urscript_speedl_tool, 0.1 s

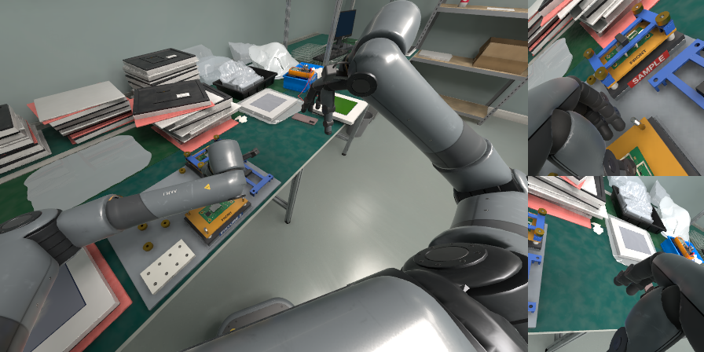R 147 261 441, 0 100 0, -29 0 96, 96, tips 17 -13 122, 29 106 123, 6 107 125, -18 107 121. L -140 475 377, 4 100 -3, 70 -5 -71, 33, tips 17 -22 123, 26 -72 125, 6 -72 124, -13 -40 66. Base. Camera 596, 0 75 66, 100 0 0

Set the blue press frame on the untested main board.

speedl(in_tool([0.000, 0.000, 0.000, 0.00, 0.00, 0.00]), a=5) # right
rq_move(0) # right
set_thumb([0.000, 0.000, 0.000]) # right
set_index([0.000, 0.000, 0.000]) # right
set_middle([0.000, 0.000, 0.000]) # right
set_ring([0.000, 0.000, 0.000]) # right
speedl(in_tool([0.211, -0.056, 0.029, 0.04, 0.01, -0.18]), a=5) # left
rq_move(172) # left
set_thumb([0.000, 0.071, 0.012]) # left
set_index([0.000, -0.038, 0.004]) # left
set_middle([0.000, -0.039, 0.013]) # left
set_ring([0.000, 0.000, 0.030]) # left
set_base([0.000, 0.000, 0.00])
